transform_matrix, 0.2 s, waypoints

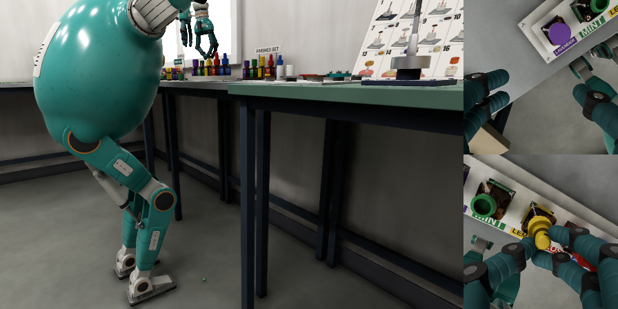R 393 -1 970, 9 -6 -99, 53 -84 10, 0, tips 0 -11 145, 12 15 146, -12 -2 142. L 380 170 1037, 0 0 -100, -64 -77 0, 60, tips 0 40 146, 12 -37 147, -12 -38 147. Base. Camera -270 -1100 883, 56 78 -28, 81 -58 -2
right matrix: 0.843 0.531 0.089 0.393 0.536 -0.842 -0.064 -0.001 0.041 0.101 -0.994 0.970; gripper: 0.000; thumb: 0.000 -0.011 0.145; index: 0.012 0.015 0.146; middle: -0.012 -0.002 0.142
left matrix: 0.769 -0.640 -0.001 0.380 -0.640 -0.769 0.000 0.170 -0.001 0.000 -1.000 1.037; gripper: 0.060; thumb: 0.000 0.040 0.146; index: 0.012 -0.037 0.147; middle: -0.012 -0.038 0.147
base: 0.000 0.000 0.000

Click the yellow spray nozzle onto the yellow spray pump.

right matrix: 0.842 0.533 0.089 0.393 0.538 -0.840 -0.064 -0.001 0.041 0.101 -0.994 0.969; gripper: 0.013; thumb: 0.000 -0.019 0.145; index: 0.012 0.023 0.146; middle: -0.012 0.012 0.144
left thumb: 0.000 0.039 0.146; index: 0.012 -0.038 0.147
